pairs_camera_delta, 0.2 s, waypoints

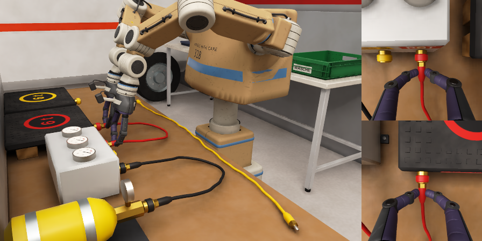R -259 10 1085, -24 94 22, -46 -31 83, 9, tips 0 -12 145, 0 14 145. L -199 62 946, -25 95 20, -50 -30 81, 9, tips 0 13 145, 0 -13 146. Base. Camera 448, 1 -94 -35

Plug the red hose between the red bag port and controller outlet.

R: position x=+1 y=-1 z=+1 rotation rx=+0.1 ry=+0.1 rz=+0.0 grip=-9 thumb thumb_x=+0 thumb_y=-1 thumb_z=+0 index index_x=+0 index_y=+1 index_z=+0 | L: position x=+2 y=-1 z=+1 rotation rx=+0.1 ry=+0.1 rz=-0.2 grip=-8 thumb thumb_x=+0 thumb_y=+1 thumb_z=+0 index index_x=+0 index_y=-1 index_z=+0 | base forward=+0 left=+0 turn_left=+0.0
